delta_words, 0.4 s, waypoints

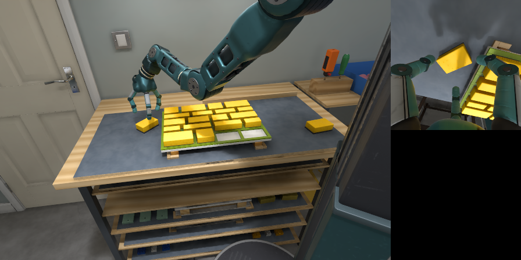R -230 433 813, -7 99 -10, 98 5 -19, 92, tips 0 -55 153, 47 27 153, -47 27 153. Base. Camera 1404, -3 55 83, 100 5 0

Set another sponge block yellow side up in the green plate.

R left 2 down 10 away 2 tipaway 0 open 1t500500500i500500500m500500499 B500500500
